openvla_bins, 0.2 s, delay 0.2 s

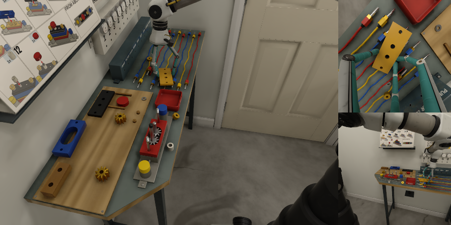R -43 -177 1077, -3 79 61, -100 1 -7, 40, tips 0 -58 200, 8 7 201, -8 7 201. Base. Camera 663, -3 -69 -72

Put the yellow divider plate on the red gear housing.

128 128 128 128 128 128 33 128 128 128 125 121 125 130 121 125 128 128 128
